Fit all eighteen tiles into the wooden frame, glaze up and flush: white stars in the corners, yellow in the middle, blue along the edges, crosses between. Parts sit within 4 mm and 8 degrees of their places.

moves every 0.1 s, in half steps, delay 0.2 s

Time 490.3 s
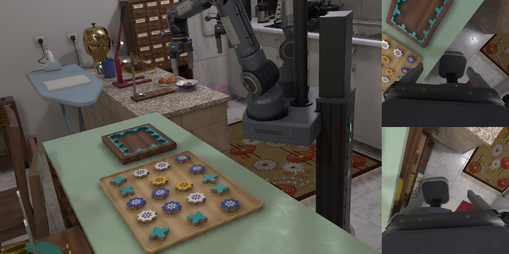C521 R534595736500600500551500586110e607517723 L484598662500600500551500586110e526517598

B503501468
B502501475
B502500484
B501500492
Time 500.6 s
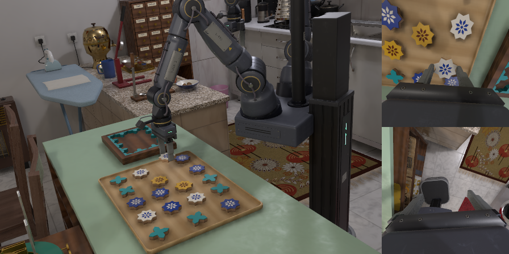C521 R546595743500600500563500578110e618517720 L463657582500600500447500585056e497529600

L465498596502490501500
L464498598502490501500
L466498594500490500500
L465498596500490500500
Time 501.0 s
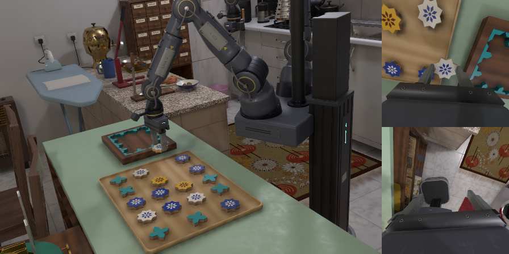C521 R546595743500600500563500578110e618517720 L455656604500600500440500580056e495531613

L464500598501490503500
L464500598501490503500
L466498594500490500500
L463498595500492500500
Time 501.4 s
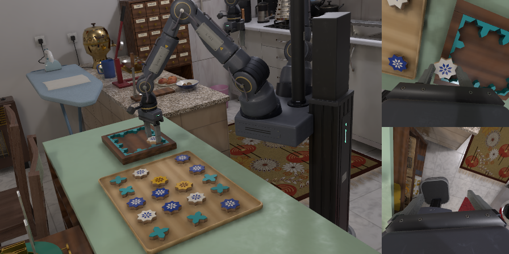C521 R546595743500600500563500578110e618517720 L447656625500600500434500575056e493534628

L465498596502492501500
L464498598502490501500
L464498593500490500500
L465500589500490500500
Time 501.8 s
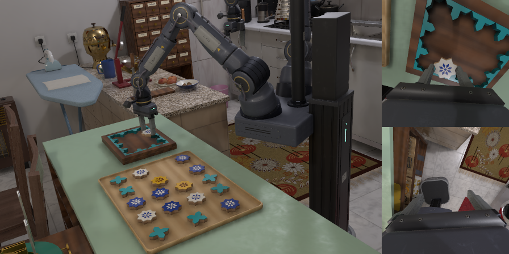C521 R546595743500600500563500578110e618517720 L439656646500600500429501570056e492540641

L469500585502490501500
L474502569501492503500
L479506556
L486510540502498501500
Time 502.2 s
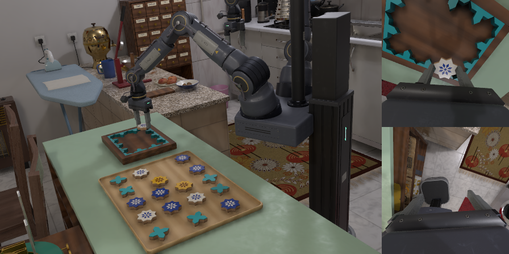C521 R546595743500600500563500578110e618517720 L432657664501600499424501565056e491549652

L493512523
L496508509
hold
hold
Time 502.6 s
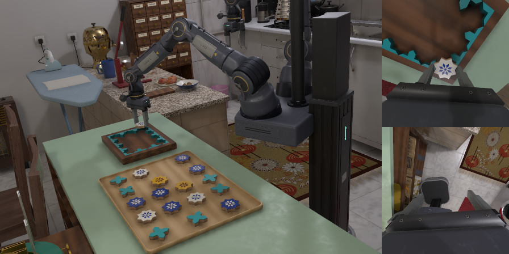C521 R546595743500600500563500578110e618517720 L428659676500600500422500563056e489555657

L503498499
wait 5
L501498498
hold
L499498497
Le501506507
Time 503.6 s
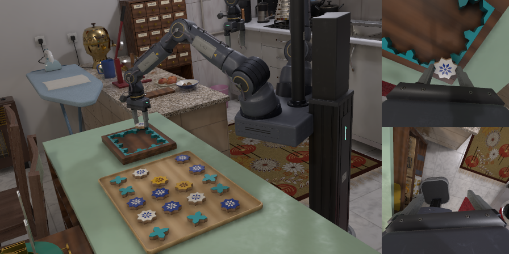C521 R546595743500600500563500578110e618517720 L427659676500600500422500563056e489556657

hold
hold
hold
hold
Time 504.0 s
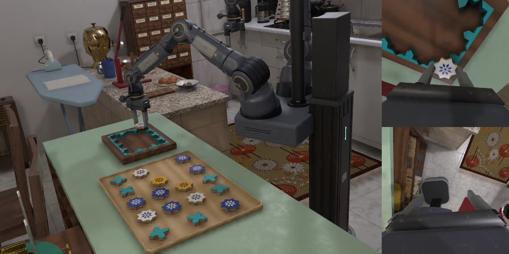C521 R546595743500600500563500578110e618517720 L427659676500600500422500563056e489556657

hold
L505500498
L508502497
L507506499
L503510499
L501514498
L500514500
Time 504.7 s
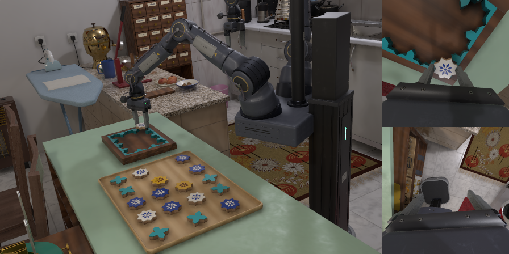C521 R546595743500600500563500578110e618517720 L428660676500600500422500563056e490556658

L502510501
L503506499500500500510
L501502498500500500507
L501500498
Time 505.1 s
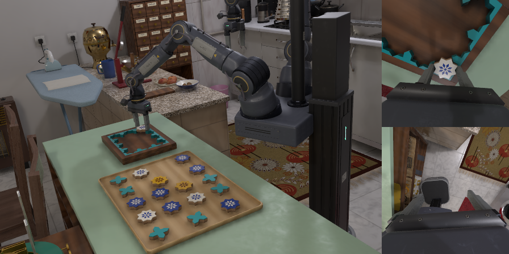C521 R546595743500600500563500578110e618517720 L428663676500600500422500563056e489558658

hold
hold
hold
hold
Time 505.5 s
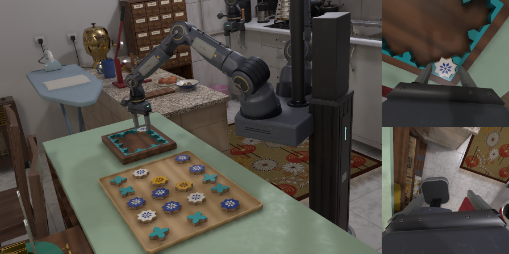C521 R546595743500600500563500578110e618517720 L428664676500600500422500563066e489558658

hold
L502482496
L503466488500500500504
L506466464500502500500
L510478435500504500500
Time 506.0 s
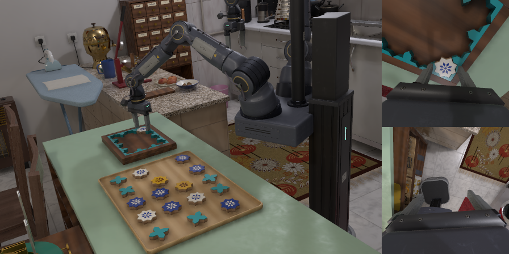C521 R546595743500600500563500578110e618517720 L428663676500600500422500563063e489558658

L511488411500508500500
L512494399500510500500
L514498389500510500500
L513500391500510500500
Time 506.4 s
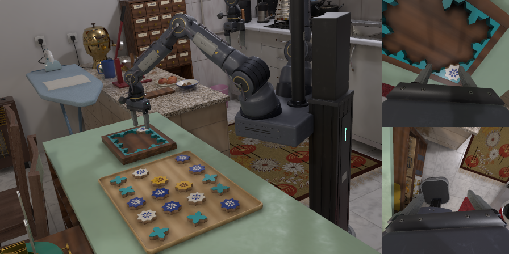C521 R546595743500600500563500578110e618517720 L429658663500600500424500566067e489550651

L513498391500510500500
L513498391498512499500
L514498389498512499500
L514498387500510500500
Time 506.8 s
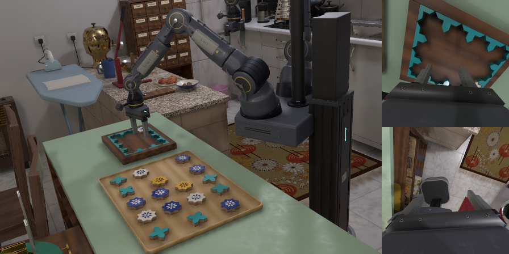C521 R546595743500600500563500578110e618517720 L432658639500600501430499571067e487543637

L515498389500510500500
L514498389500510500500
L513498391500510500500
L513500391498510499500
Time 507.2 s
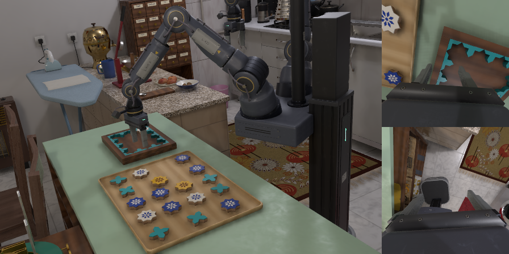C521 R546595743500600500563500578110e618517720 L434657615500600500436500577067e486540623

L514500393498510499500
L513500399500510500500
L510500413500508500500
L508504428499506502500
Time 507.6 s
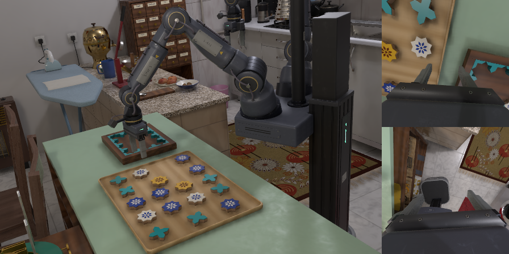C521 R546595743500600500563500578110e618517720 L437658591500600500443500582067e485540609

L507510451499504502500
L506514470
L503510486
hold
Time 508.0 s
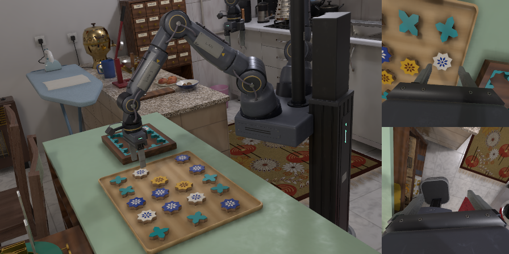C521 R546595743500600500563500578110e618517720 L438659575500600500447500585067e484542600

hold
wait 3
L504498502
hold
hold
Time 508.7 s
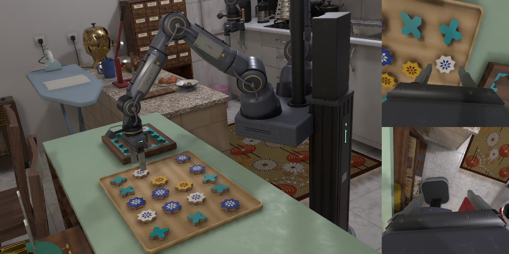C521 R546595743500600500563500578110e618517720 L438661573500600500447500585067e484543599

hold
L502512501
L504526502
L504528502
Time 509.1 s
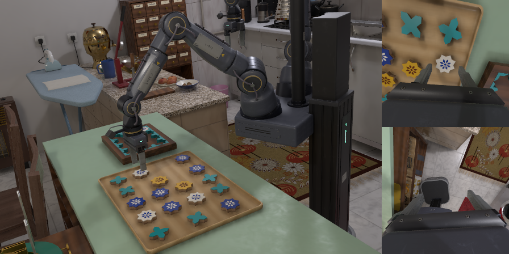C521 R546595743500600500563500578110e618517720 L438661574500600500447500585067e484543599

L504524502
L503514499
L503506499
L502502501
